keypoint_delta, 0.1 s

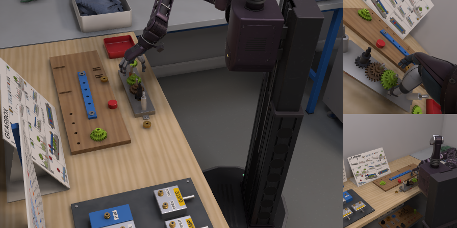R -121 1039 1479, 0 100 0, -95 0 -30, 65, tips 12 0 104, 20 78 105, 5 78 105, -9 34 55, -18 33 50. Base. Camera 1131, 2 65 76, 100 -3 0

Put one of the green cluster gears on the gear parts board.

R500516500491501497509501501t500505500i500495500m500495500r500500500l500500500 B500500500
